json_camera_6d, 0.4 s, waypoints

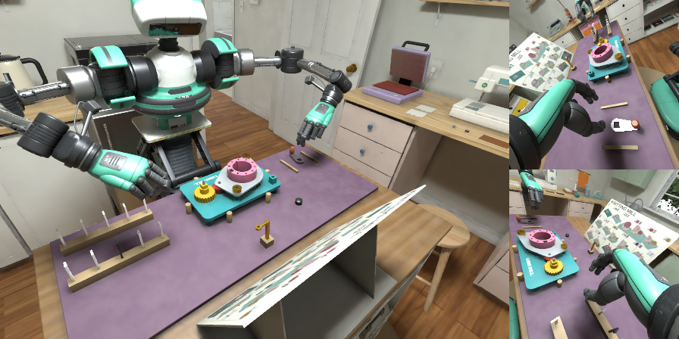R -228 42 602, 21 58 78, 96 2 -27, 37, tips 15 21 124, 24 73 126, 6 72 125, -10 40 66, -21 39 59. L 176 -105 924, -21 79 57, 55 -38 74, 45, tips 15 -17 125, 23 -77 126, 7 -77 125, -10 -40 66, -22 -39 60. Base. Camera 558, 4 -82 -57
{"right": {"position": [-0.228, 0.042, 0.602], "rotation": [0.169, -0.812, 0.559, 0.963, 0.015, -0.270], "gripper": 0.037, "thumb": [0.015, 0.021, 0.124], "index": [0.024, 0.073, 0.126], "middle": [0.006, 0.072, 0.125], "ring": [-0.010, 0.040, 0.066], "little": [-0.021, 0.039, 0.059]}, "left": {"position": [0.176, -0.105, 0.924], "rotation": [-0.807, -0.472, 0.355, 0.551, -0.384, 0.741], "gripper": 0.045, "thumb": [0.015, -0.017, 0.125], "index": [0.023, -0.077, 0.126], "middle": [0.007, -0.077, 0.125], "ring": [-0.010, -0.040, 0.066], "little": [-0.022, -0.039, 0.060]}, "base": [0.000, 0.000, 0.000]}

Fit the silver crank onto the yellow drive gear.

{"right": {"position": [-0.267, 0.066, 0.553], "rotation": [0.332, -0.815, 0.475, 0.888, 0.100, -0.450], "gripper": 0.037, "thumb": [0.015, 0.021, 0.124], "index": [0.024, 0.073, 0.126], "middle": [0.006, 0.072, 0.125], "ring": [-0.010, 0.040, 0.065], "little": [-0.021, 0.039, 0.059]}, "left": {"position": [0.170, -0.089, 0.964], "rotation": [-0.528, -0.506, 0.682, 0.848, -0.271, 0.456], "gripper": 0.046, "thumb": [0.015, -0.017, 0.125], "index": [0.023, -0.077, 0.126], "middle": [0.007, -0.077, 0.125], "ring": [-0.010, -0.040, 0.065], "little": [-0.022, -0.039, 0.060]}, "base": [0.000, 0.000, 0.000]}
